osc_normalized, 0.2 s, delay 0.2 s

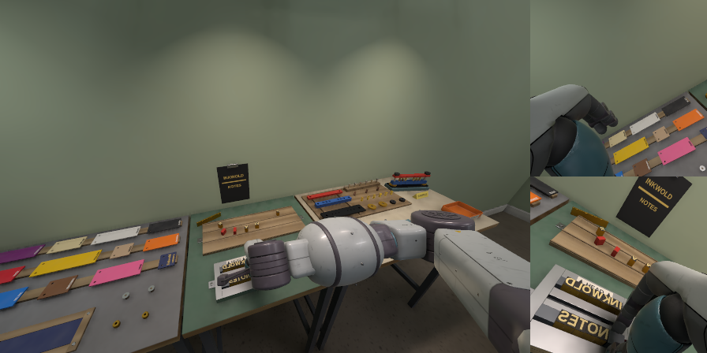R 555 -126 41, 4 0 -100, 98 -20 4, 3, tips 20 40 153, 24 74 155, 9 54 88. L 560 378 478, 0 0 -100, -100 0 0, 119, tips 22 14 152, 30 -130 154, 6 -130 154. Camera 211 -32 596, 82 -31 -48, -35 -94 0

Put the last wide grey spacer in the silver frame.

[0.000, 0.000, 0.000, 0.000, 0.000, 0.000, 0.92, -0.003, -0.006, 0.000, -0.001, 0.013, -0.004, 0.000, 0.000, 0.000, 0.000, 0.000, 0.000, 0.000, 0.000, 0.000, -1.00, 0.000, 0.000, 0.000, 0.000, 0.000, 0.000, 0.000, 0.000, 0.000]
